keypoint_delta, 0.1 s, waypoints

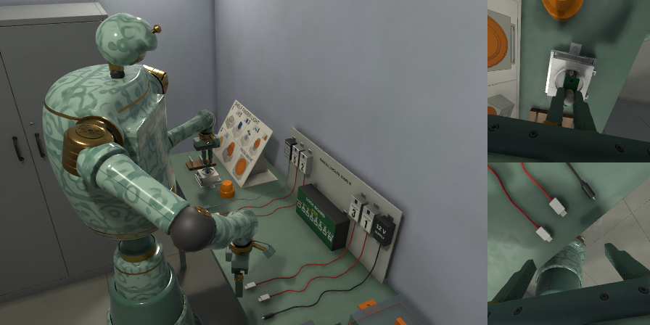R 2 883 822, 0 100 0, -9 0 -100, 110. L -158 877 1521, 0 100 0, -92 0 -38, 15. Base. Camera 1780, 1 50 87, 100 -1 0

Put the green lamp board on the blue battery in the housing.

R500500500 L501516498502500501494500498 B500500500
